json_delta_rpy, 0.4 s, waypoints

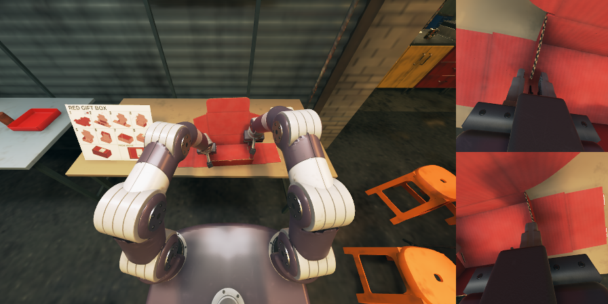R 577 -124 83, 39 2 -92, 2 -100 -1, 0. L 553 108 32, 47 3 -88, 6 -100 0, 28. Base. Head 0 51. Camera 17 0 706, 62 0 -78, 0 -100 0

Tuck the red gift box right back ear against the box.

{"right": {"position": {"x": 0.3, "y": -0.1, "z": -1.9}, "rotation": {"roll": 0.0, "pitch": 0.3, "yaw": -0.1}}, "left": {"position": {"x": 18.5, "y": 1.3, "z": -8.5}, "rotation": {"roll": 0.0, "pitch": -0.4, "yaw": 0.0}, "grip": 0.23}, "base": {"forward": 0.0, "left": 0.1, "turn_left": 0.0}}
